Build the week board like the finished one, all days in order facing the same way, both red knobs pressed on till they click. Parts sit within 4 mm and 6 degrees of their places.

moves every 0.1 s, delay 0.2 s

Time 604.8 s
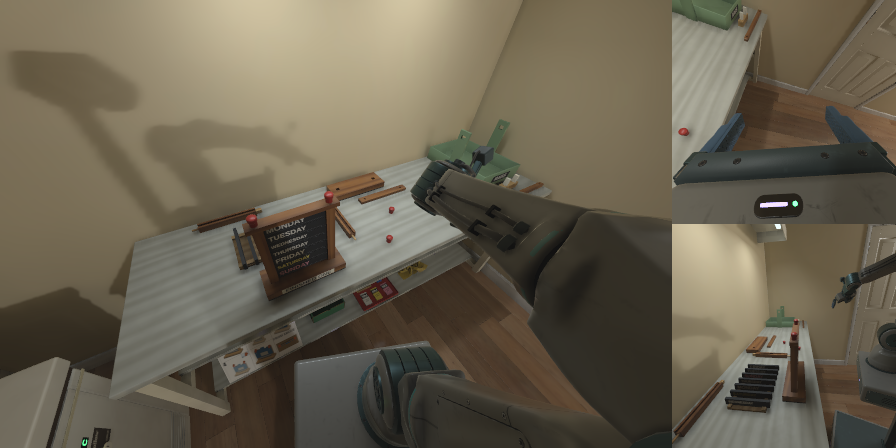C545 R587588342574559533560466427110e539526239

hold
R500497500
R500490500e500491500
R500482500e500482500
R500475500e500477500
R500474500e500478499
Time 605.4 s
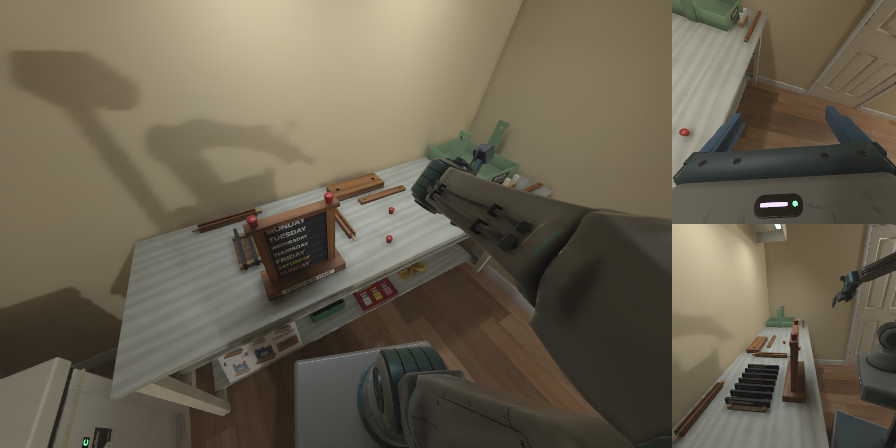C545 R587587342574559533560466427110e539528239

R500476500e500478499
R500478500e500478500
R500483500e500478502
R500490500e500483502
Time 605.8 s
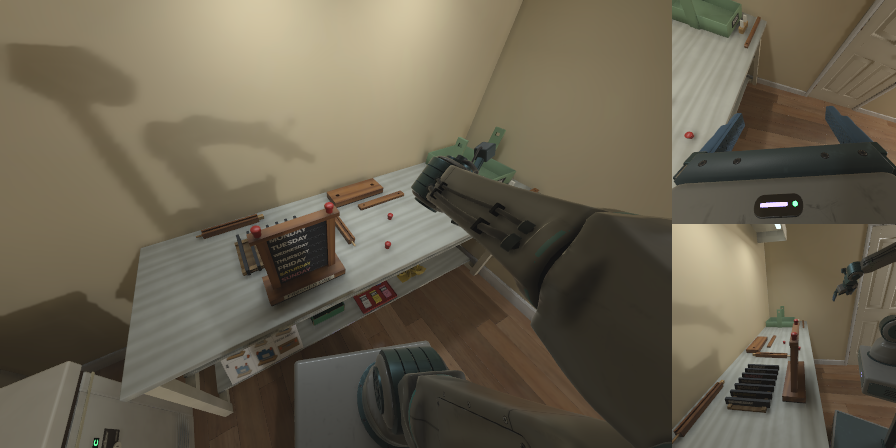C545 R586586342574559533560466427110e540528239

hold
hold
hold
hold
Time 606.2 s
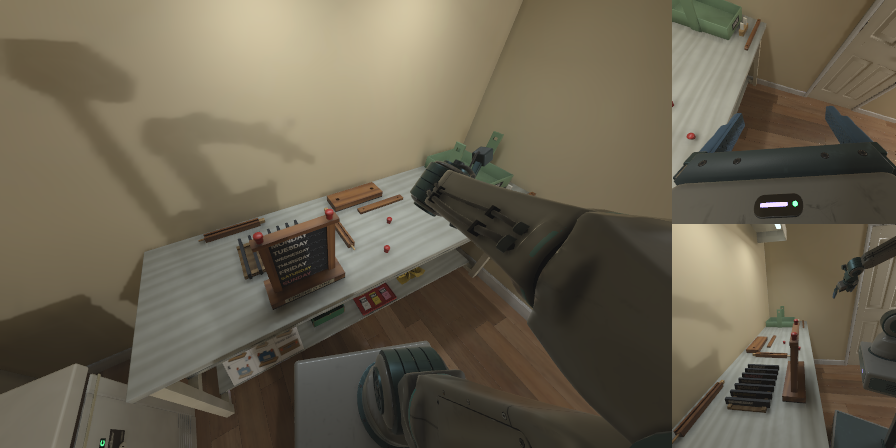C545 R586588342574559533560466427110e539526239

R500504505499503500460
R499509511499506499500
R497517522498511498500
R494523529497515498500
